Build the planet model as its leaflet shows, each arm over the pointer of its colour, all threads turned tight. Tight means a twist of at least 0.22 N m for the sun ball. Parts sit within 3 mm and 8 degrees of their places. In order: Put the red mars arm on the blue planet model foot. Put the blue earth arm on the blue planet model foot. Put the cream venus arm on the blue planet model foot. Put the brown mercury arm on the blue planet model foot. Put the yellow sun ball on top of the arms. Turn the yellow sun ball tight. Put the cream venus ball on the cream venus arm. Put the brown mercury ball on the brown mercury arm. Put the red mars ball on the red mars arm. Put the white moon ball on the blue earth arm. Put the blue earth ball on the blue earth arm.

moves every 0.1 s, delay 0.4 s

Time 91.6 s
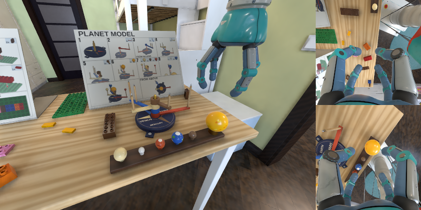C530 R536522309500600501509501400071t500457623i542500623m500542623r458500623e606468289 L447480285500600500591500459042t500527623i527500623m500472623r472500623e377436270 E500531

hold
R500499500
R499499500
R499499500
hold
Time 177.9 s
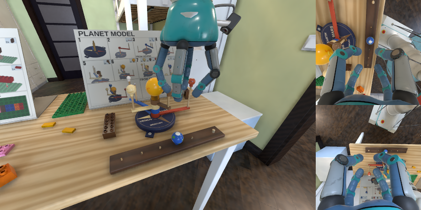C530 R547479285500600500409500541032t500477623i523500623m500523623r477500623e616444277 L510524300500600500592500460040t500527623i527500623m500473623r473500624e439461298 E500531

hold
L500498500
L500499500
L500504499
L500511498
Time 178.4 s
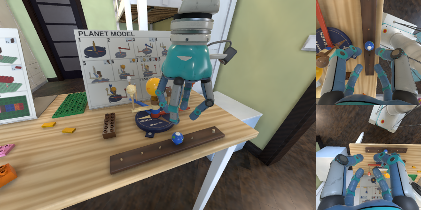C530 R547479285500600500409500541032t500477623i523500623m500523623r477500623e616444277 L510532300500600500590500456040t500527623i527500623m500473623r473500624e439465298 E500531

L501519497
L501524497
L500521498
L500515498
L500512499
L500512499
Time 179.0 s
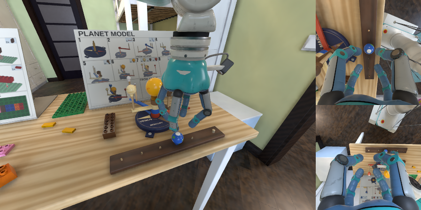C530 R547479285500600500409500541032t500477623i523500623m500523623r477500623e616444277 L510540300499600500590500456040t500527623i527500623m500473623r473500624e440469298 E500531

L500511499
L500509499500501499500
L500504499
hold
hold
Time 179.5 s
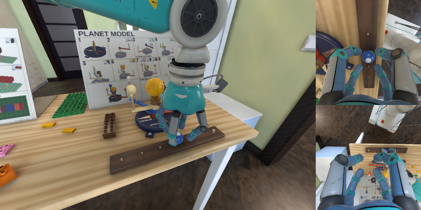C530 R547479285500600500409500541032t500477623i523500623m500523623r477500623e617444277 L510548299499600500590500456040t500527623i527500623m500473623r473500624e441474298 E500531

Lt500495500i494500500m500506500r507500500
hold
Lt500495500i494500500m500506500r507500500
Lt500495500i494500500m500506500r507500499
Lt500495500i494500500m500506500r507500500
Lt500495500i494500500m500506500r506500500
